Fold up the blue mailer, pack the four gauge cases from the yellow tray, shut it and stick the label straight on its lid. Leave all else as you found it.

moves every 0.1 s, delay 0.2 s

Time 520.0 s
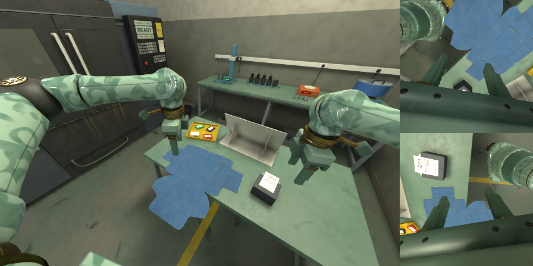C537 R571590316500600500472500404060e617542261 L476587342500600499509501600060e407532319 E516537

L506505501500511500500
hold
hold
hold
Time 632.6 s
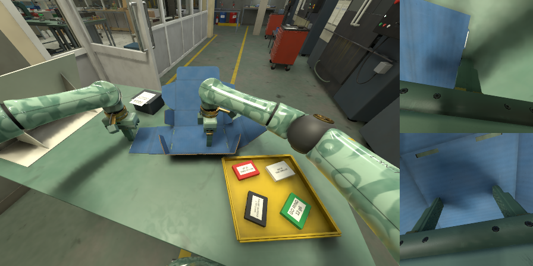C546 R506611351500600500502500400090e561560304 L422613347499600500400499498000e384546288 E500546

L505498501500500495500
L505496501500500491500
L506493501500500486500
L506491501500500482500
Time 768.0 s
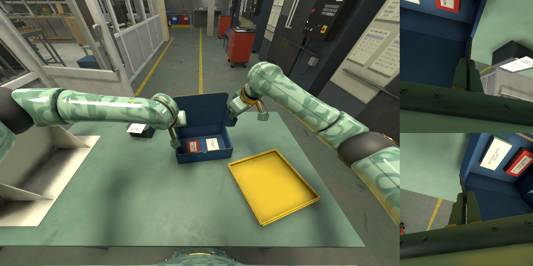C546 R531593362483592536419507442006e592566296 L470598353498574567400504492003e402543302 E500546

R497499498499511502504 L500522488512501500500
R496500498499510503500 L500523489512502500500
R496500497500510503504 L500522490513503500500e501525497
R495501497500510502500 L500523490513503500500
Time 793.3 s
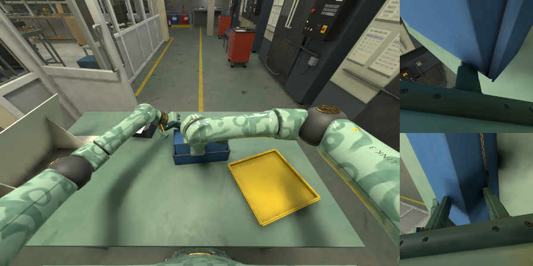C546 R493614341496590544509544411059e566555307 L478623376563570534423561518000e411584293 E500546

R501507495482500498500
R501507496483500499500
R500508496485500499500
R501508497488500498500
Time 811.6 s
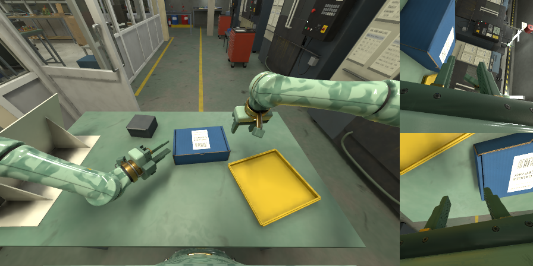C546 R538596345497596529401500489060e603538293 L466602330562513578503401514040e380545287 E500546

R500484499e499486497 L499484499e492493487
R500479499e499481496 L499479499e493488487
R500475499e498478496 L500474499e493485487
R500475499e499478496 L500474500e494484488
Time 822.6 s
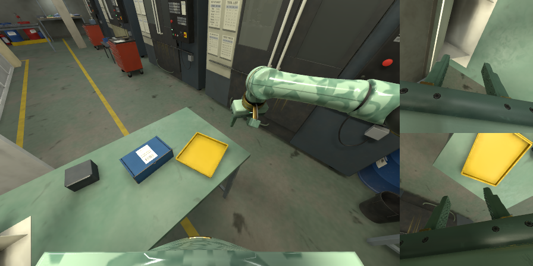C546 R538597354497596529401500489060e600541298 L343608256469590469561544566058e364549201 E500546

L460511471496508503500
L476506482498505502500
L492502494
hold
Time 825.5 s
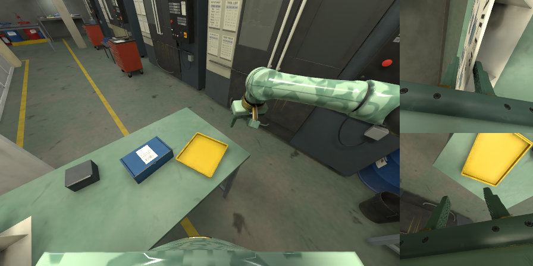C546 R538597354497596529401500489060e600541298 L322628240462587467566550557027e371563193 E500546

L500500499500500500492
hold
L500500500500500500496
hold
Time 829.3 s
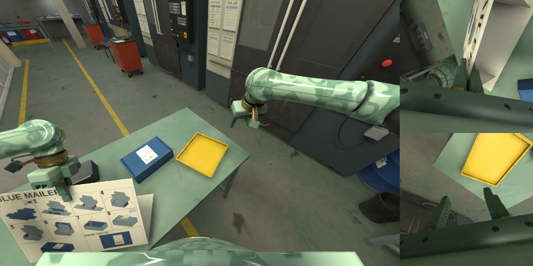C546 R538597354497596529401500489060e600541298 L392619289507587451487549586003e360545255 E500546

L534498521500487500500e510499524
L533499520500487500500e511498524
L533499520500487500500
L534500521500486499500
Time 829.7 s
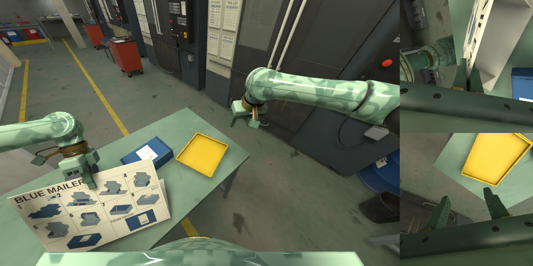C546 R538597354497596529401500489060e600541298 L408619300519587454467550580003e366543269 E500546

L534510520500486499500
L531519519500488500500
L519517511499493500500
L506510503
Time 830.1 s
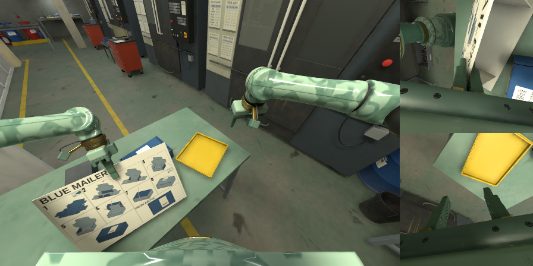C546 R538597354497596529401500489060e600541298 L423622309528587460451549572003e371545278 E500546

L499506499500500500500
L499505499500500500537
L500503499
hold
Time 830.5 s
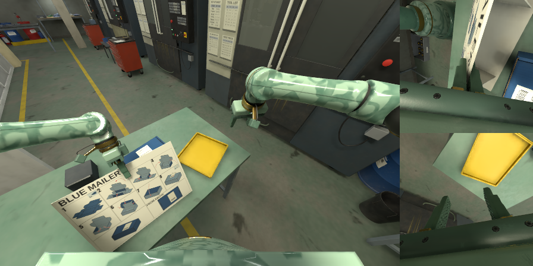C546 R538597354497596529401500489060e600541298 L426627311530587461448549569003e373547280 E500546

hold
L499497500
L494485506
L490472512
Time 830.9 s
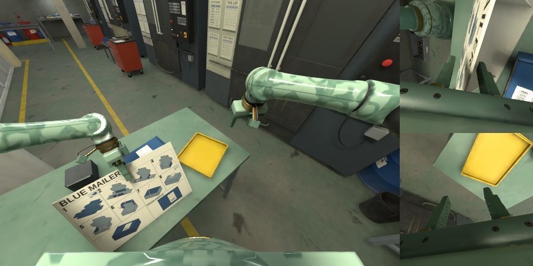C546 R538597354497596529401500489060e599541298 L426628311530587460448550569040e373547280 E500546

L488466515
L489468514
L493480509
hold
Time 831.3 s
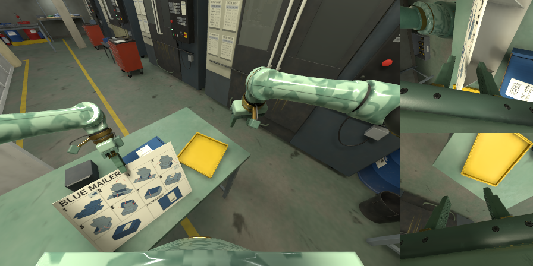C546 R538597354497596529401500489060e600541298 L422616316530587460448550569040e372542279 E500546

hold
hold
hold
hold
L500501499
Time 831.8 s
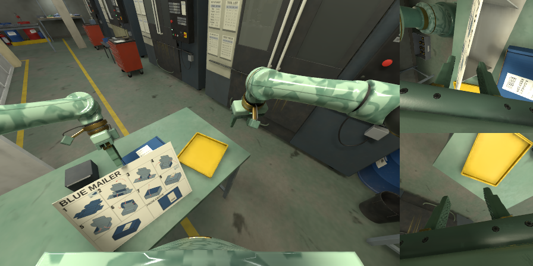C546 R538597354497596529401500489060e600541298 L421613318530587460448550569040e372541280 E500546

hold
hold
hold
L500479498500500500505e497487497
L498461495500500500510
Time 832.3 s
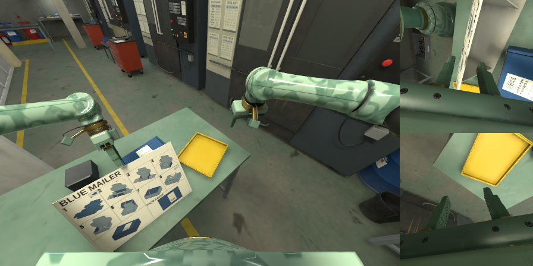C546 R538597354497596529401500489060e600541298 L421613318530587460448550569040e372542280 E500546

L492462484
L485472472500500500505
L479483463
L477491459499500500505
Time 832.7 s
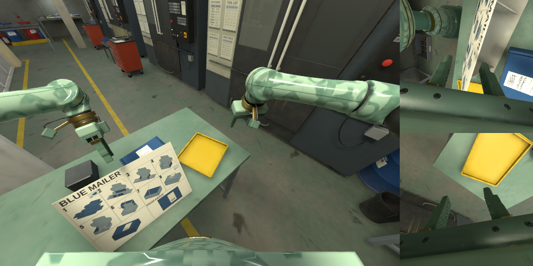C546 R538597354497596529401500489060e599541298 L417599311530587461447549569055e367536271 E500546

L477494458
L479495461
L487497476
L495499492
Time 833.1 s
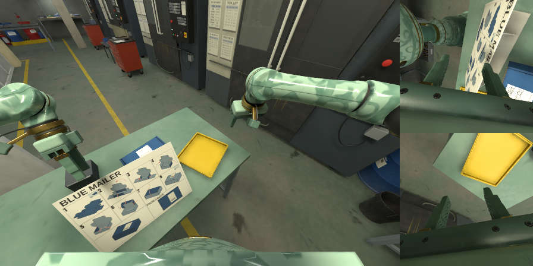C546 R538597354497596529401500489060e600541298 L408596294530587461447550569060e359539252 E500546

hold
hold
hold
hold
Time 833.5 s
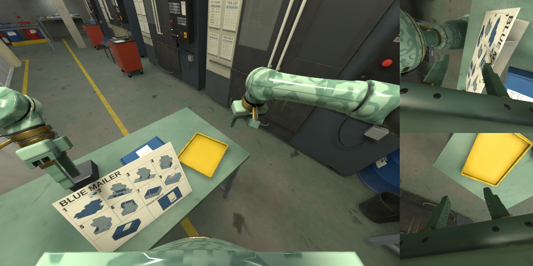C546 R538597354497596529401500489060e600541297 L406596292530587460448550569060e359540249 E500546

hold
hold
hold
hold
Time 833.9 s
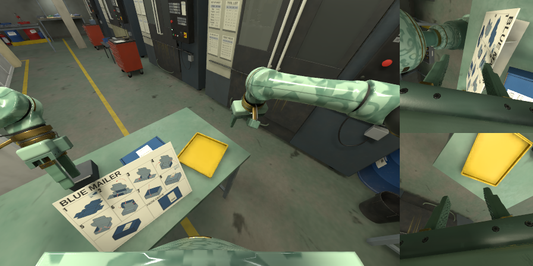C546 R538597354497596529401500489060e600541298 L406596292530587460448550569060e359540250 E500546

hold
hold
hold
hold
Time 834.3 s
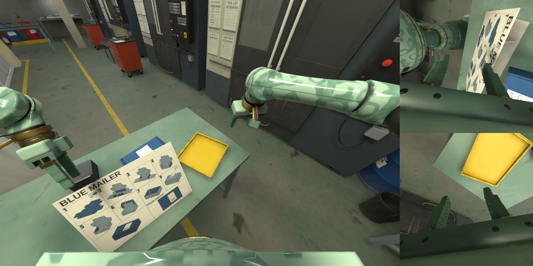C546 R538597354497596529401500489060e600541298 L406596292530587460448550569060e359540250 E500546

hold
hold
hold
hold
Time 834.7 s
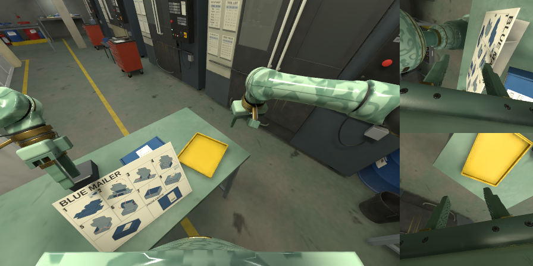C546 R538597354497596529401500489060e600541298 L406596292530587460448550569060e359540250 E500546

done
